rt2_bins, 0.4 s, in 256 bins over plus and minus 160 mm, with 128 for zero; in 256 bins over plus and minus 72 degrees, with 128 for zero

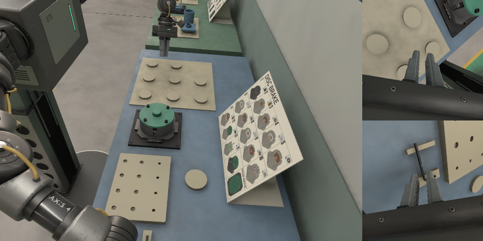R 469 -573 68, -2 50 -86, -4 86 50, 15. L 451 227 186, 2 -44 -90, -69 -66 30, 12. Base. Camera 583 -790 769, -2 72 -70, 99 9 6

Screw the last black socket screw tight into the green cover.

0 128 128 124 128 128 128 221 128 128 128 128 128 128 227 128 128 128
